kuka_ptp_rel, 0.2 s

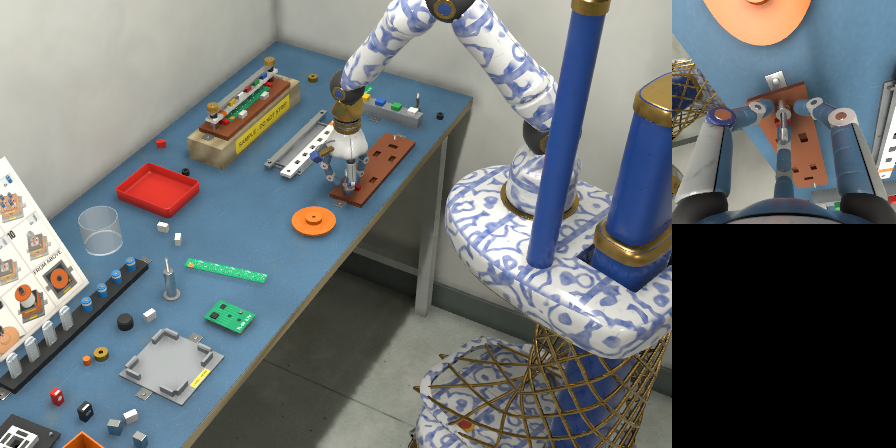R joints -39 34 -13 114 12 34 48, 432 197 41, 0 -1 -100, 87 -50 1, 27, tips 0 -22 146, 18 11 147, -19 11 146. Torso joints 523. Base. Camera -748 1297 1275, 57 -51 -64, -67 -74 0

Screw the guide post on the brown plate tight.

PTP_REL {A1 5.09, A2 -0.47, A3 6.22, A4 -0.01, A5 -6.09, A6 -0.50, A7 -19.23}
GRIP(27.5)
